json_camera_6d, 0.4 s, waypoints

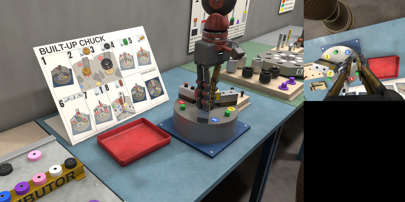R 158 2 756, -1 88 47, -82 26 -50, 17. Camera 507, 1 -88 -47
{"arm": {"position": [0.158, 0.002, 0.756], "rotation": [0.568, 0.388, -0.726, -0.823, 0.261, -0.505], "gripper": 0.017}}

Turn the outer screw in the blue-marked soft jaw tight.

{"arm": {"position": [0.161, 0.000, 0.761], "rotation": [0.997, 0.039, -0.066, -0.077, 0.467, -0.881], "gripper": 0.009}}
